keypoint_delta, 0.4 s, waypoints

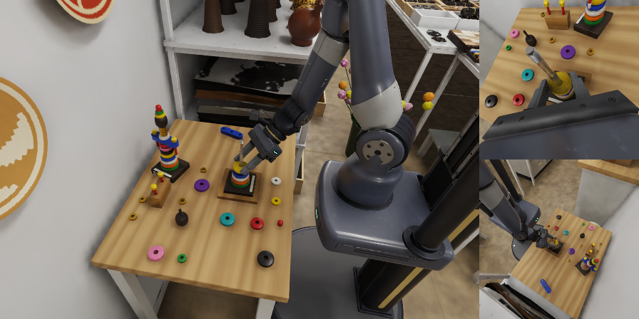R 20 580 600, -67 70 -23, -33 0 94, 45. Base. Camera 677, 2 68 73, 100 -2 0

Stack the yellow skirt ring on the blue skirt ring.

R500507499505499489496499513 B500500500
